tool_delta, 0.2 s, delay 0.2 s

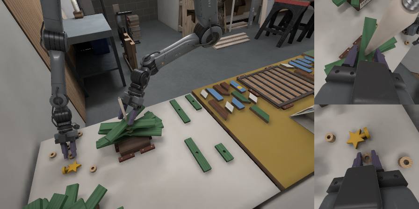R -490 674 337, 13 72 -68, -98 0 -19, 29. L -179 513 426, -38 72 -58, -83 0 56, 52. Base. Camera 696, -4 70 71, 100 6 0

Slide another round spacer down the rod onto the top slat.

R521494478501500499472 L490498462501500499500 B500500500
